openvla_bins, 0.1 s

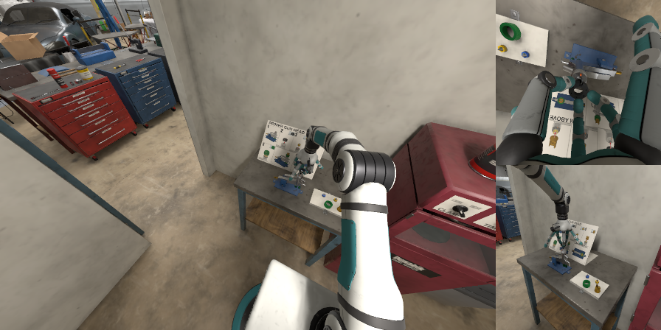R 311 26 940, 0 67 74, -40 -68 61, 30, tips 0 -22 146, 104 -34 136, 14 19 146, -14 19 146, -104 -34 136. Base. Camera 922, 0 -67 -74

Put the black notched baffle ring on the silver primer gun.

128 131 131 128 128 128 24 128 128 128 128 128 128 128 128 128 128 128 128 128 128 128 128 128 128
